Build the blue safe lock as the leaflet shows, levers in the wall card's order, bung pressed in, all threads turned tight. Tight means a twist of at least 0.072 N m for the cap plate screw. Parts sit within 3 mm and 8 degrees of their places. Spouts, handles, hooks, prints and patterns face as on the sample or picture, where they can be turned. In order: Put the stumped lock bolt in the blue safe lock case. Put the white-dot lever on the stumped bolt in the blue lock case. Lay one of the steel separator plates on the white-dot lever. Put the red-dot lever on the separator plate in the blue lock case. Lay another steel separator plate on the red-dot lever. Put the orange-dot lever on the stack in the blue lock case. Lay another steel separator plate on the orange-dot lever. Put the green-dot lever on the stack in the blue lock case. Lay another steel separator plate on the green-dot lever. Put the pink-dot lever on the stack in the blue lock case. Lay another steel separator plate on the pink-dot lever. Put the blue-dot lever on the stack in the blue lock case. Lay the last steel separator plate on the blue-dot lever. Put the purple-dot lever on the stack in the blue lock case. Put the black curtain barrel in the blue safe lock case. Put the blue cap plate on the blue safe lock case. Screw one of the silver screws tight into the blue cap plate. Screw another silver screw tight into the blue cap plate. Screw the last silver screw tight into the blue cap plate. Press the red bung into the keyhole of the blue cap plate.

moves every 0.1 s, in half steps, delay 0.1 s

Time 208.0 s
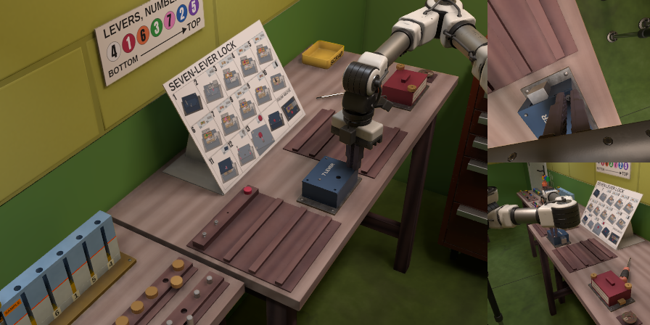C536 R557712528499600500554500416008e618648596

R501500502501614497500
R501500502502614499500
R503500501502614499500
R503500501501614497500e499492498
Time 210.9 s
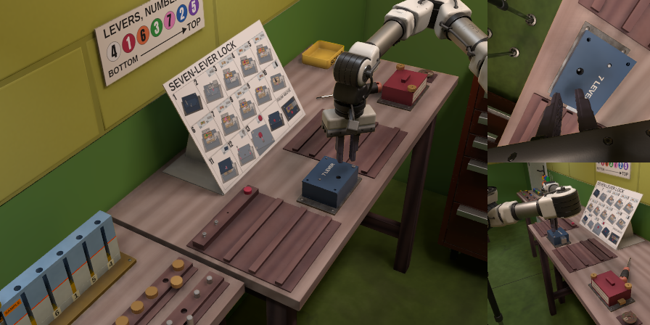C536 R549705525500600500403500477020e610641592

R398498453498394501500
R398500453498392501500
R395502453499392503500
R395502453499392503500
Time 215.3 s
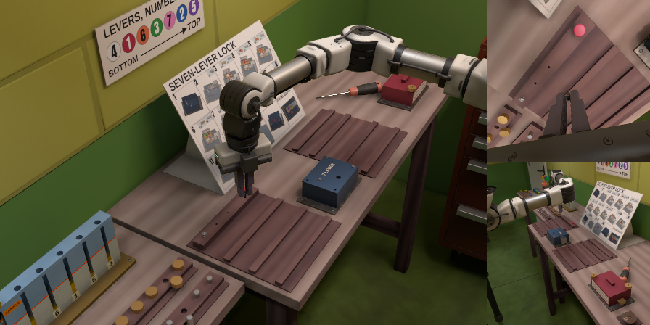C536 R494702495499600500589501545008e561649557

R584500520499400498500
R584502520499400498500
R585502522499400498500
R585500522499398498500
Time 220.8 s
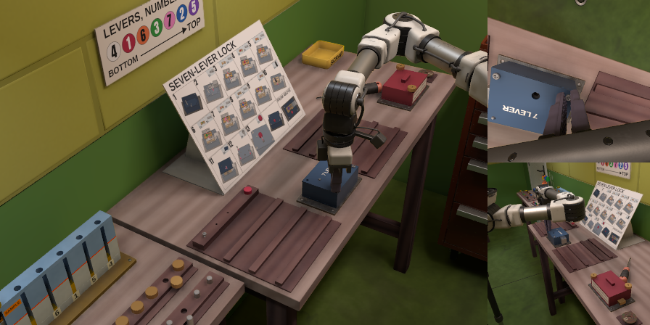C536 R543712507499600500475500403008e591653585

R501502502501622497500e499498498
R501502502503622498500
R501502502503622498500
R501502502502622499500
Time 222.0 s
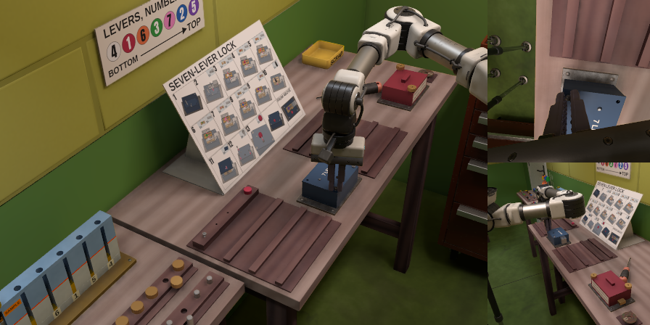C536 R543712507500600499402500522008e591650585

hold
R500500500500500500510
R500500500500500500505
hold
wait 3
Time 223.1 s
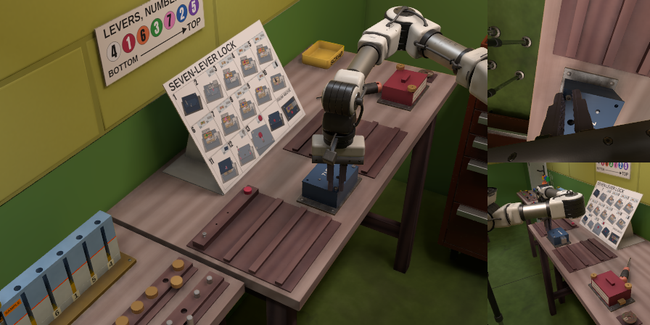C536 R543712508500600499400500492013e591651585

R500500500501382502500
R500500500499382503500
R500500500498382501500e501512502
R500500500500382500500
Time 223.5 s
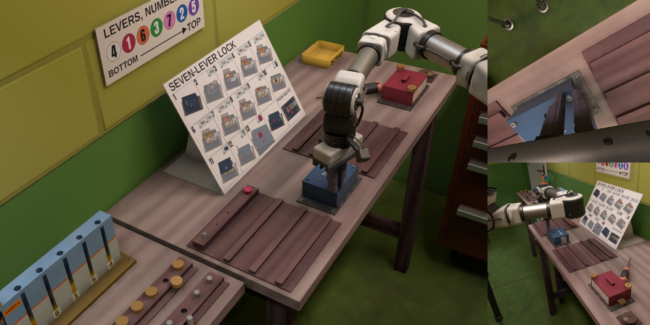C536 R543712508500600500440500420013e591652585

R498500501500380500500
R498500501498380501500
R500498500498382501500
R500498500498382501500e499508498
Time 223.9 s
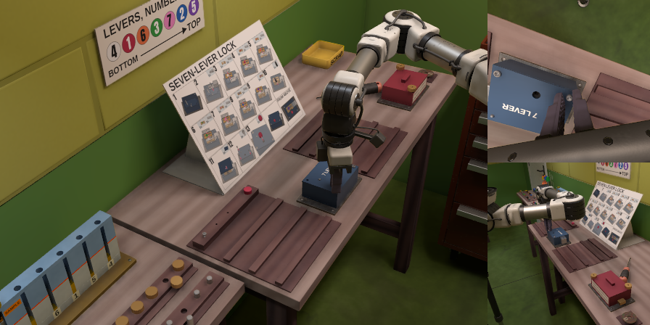C536 R543712508500600500521500402013e591653585

R500500500500380500500
R500500500500380500500
R500500500498382501500
R500500500498382501500e501512502
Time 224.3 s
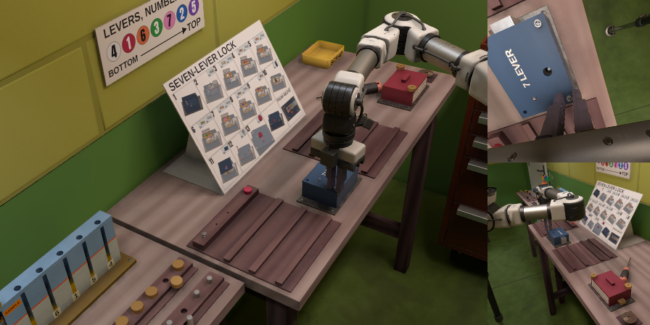C536 R543712508500600500588500452013e590654585

R500500500498382501500
R500500500498382501500
R500502500500382500500
R500500500500380500500e497508499
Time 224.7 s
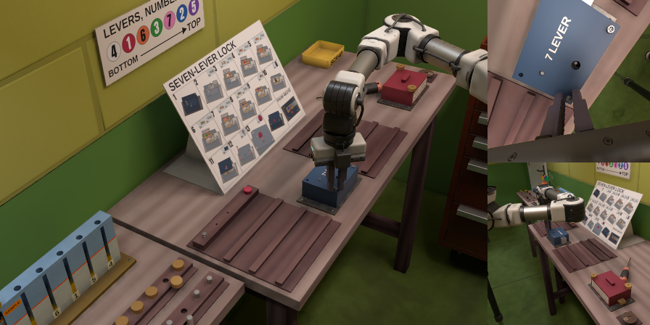C536 R543712508500600500597500525013e591655585

R499498498500380500500
R500498500498382501500
R500498500498382501500
R500500500500382500500
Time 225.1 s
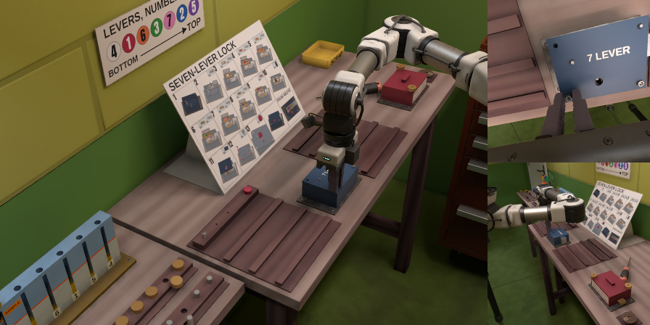C536 R543711508499600500535501594013e591656585

R500500500500384500500
R500500500500420500500
R500500500500464500500
R500500500500492500500
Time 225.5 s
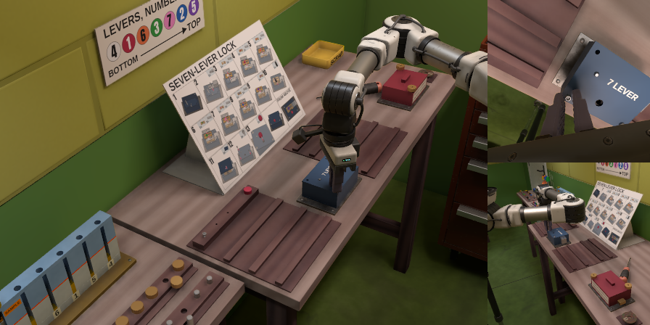C536 R543711508500600500479500598013e591656585

hold
R500500500500502500487
hold
R500500500500500500500
hold
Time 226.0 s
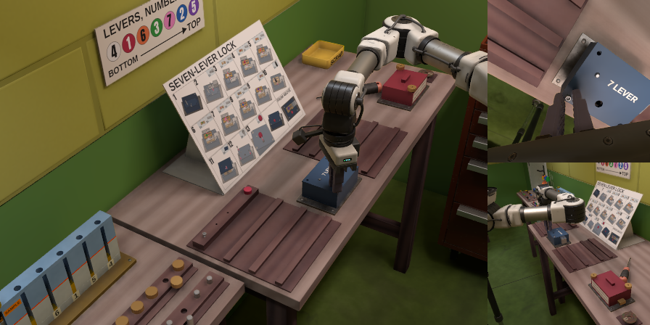C536 R543711508500600500478500598013e590656585

hold
hold
R500500500500504500500
R500500500500538500500e500506500
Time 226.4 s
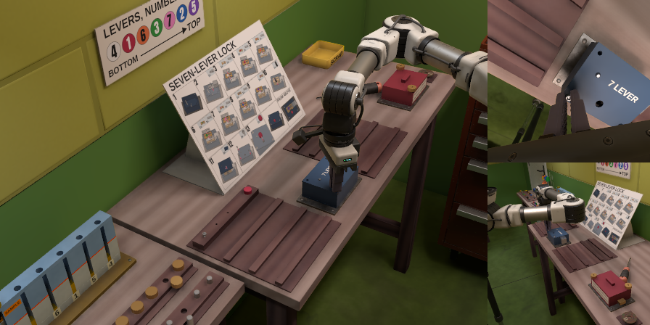C536 R543711507500600500478500597007e590656585

R499500503500584500500
R499500503502612499500
R501500502502618499500
R500500500502618499500e498502501
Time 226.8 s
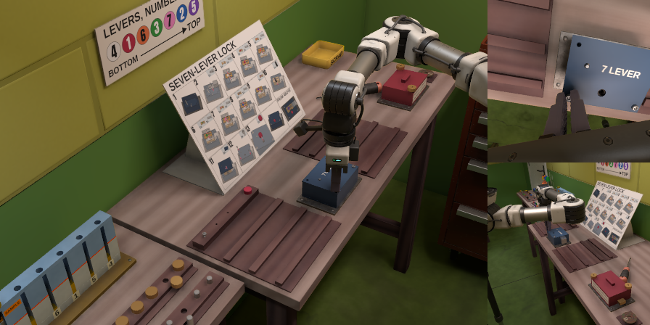C536 R543711507500600500527500596007e591656585

R500500500502618499500
R500500500502620499500
R498500501502620499500
R498500501502618499500
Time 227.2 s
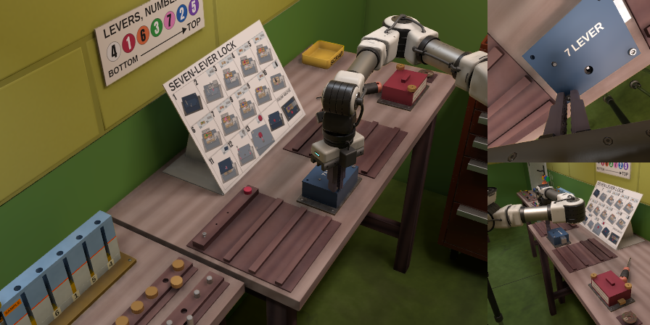C536 R543711507500600500595500532007e590655585

R498500501503618501500e498500501
R498500501503620501500
R498500501500620500500
R498500501500620500500
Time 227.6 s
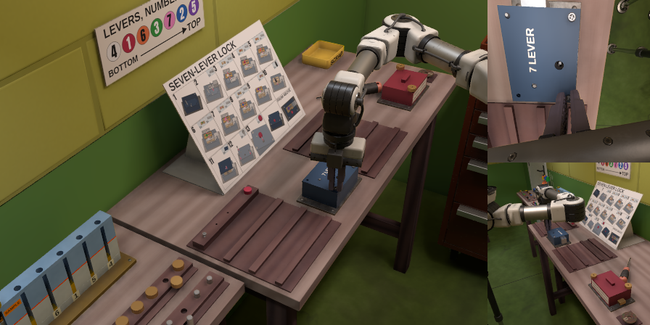C536 R543712507500600500586500449007e590655585

R498502501502620499500
R498500501502618499500
R498500501503618501500
R498500501503620501500
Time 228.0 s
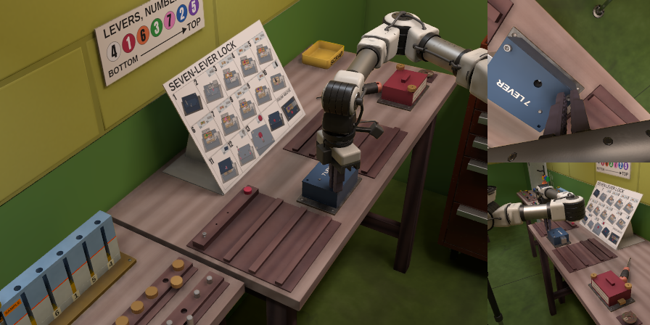C536 R543712507501600500528500404007e590653585

R498502501502620499500
R498502501502620499500e500500500
R498502501502618499500
R498502501502618499500
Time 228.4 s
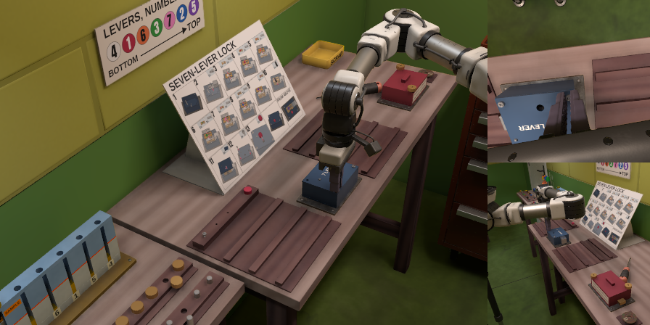C536 R543712507500600500446500416007e590652585

R498502501502620499500
R499502503502620499500e503492501
R499502503502616499500
R499502503502580499500
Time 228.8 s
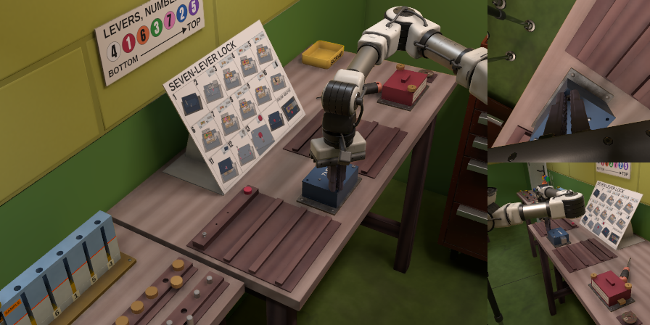C536 R543712507500600499400500497007e591650585

R499502503502536499500
hold
hold
R500500500500500500500
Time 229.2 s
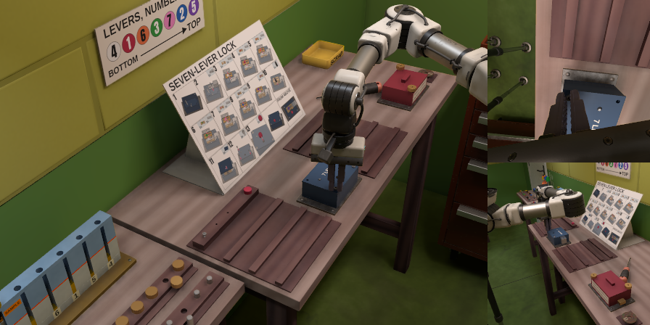C536 R543712507500600499403500523007e591649585

hold
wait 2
R500500500500500500510
R500500500500500500506
hold
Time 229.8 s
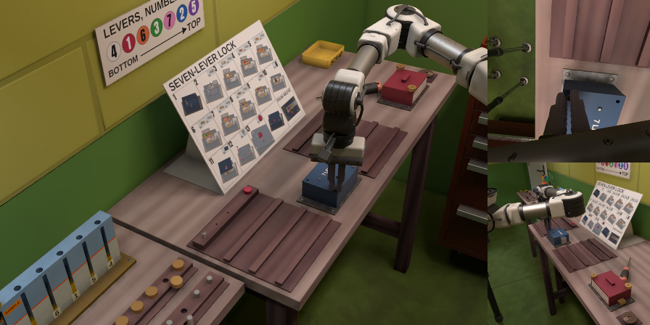C536 R543712507500600499403500523007e591649585

hold
hold
hold
hold
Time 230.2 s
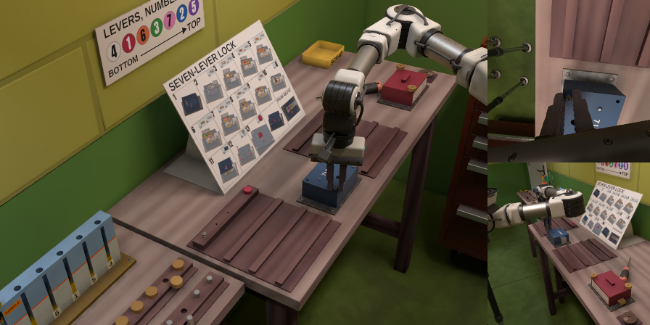C536 R543712507500600499403500523013e591649585

R499500503502468499500
R499500503500422500500
R500502500500392500500
R500502500498382501500
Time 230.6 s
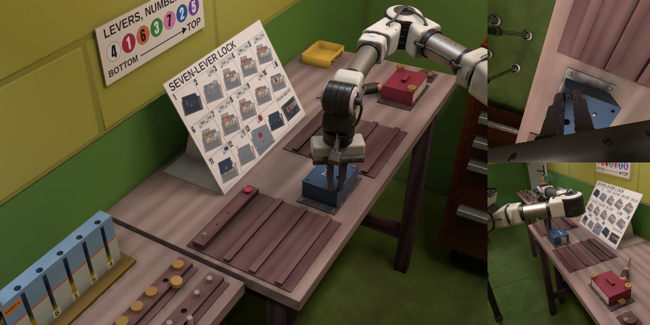C536 R543712508501600500403501477013e591650585

R500500500498380501500
R498498501499382503500e501510502
R500500500499382503500
R500500500500380500500
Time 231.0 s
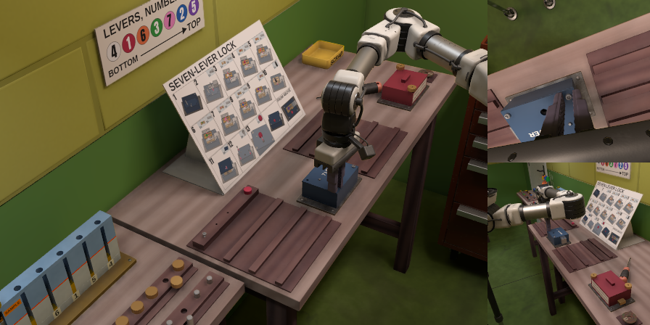C536 R543712508500600500454500411013e591652585

R500500500500380500500
R500500500498382501500e499514498
R502500499498382501500
R500500500500382500500
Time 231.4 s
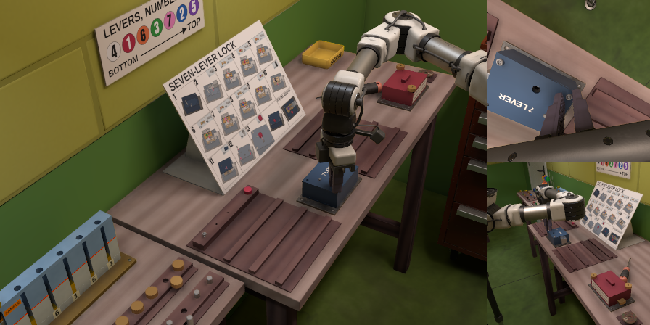C536 R543712507500600500537500407013e590654585

R500500500500380500500
R500500500498380501500
R500500500498382501500
R500500500498382501500
